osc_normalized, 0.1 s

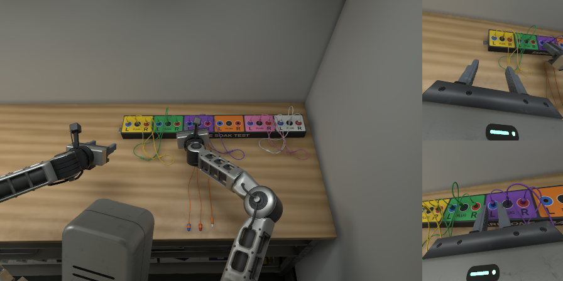R 705 -97 66, 88 18 -44, 20 -98 0, 21. L 542 171 159, 74 -9 -66, -12 -99 0, 60. Base. Camera 15 -197 977, 57 2 -82, 4 -100 1

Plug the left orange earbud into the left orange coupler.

[-0.152, -0.028, 0.054, -0.032, 0.127, -0.001, 0.62, 0.000, 0.000, 0.000, 0.000, 0.000, 0.000, -0.09, 0.000, 0.000, 0.000]
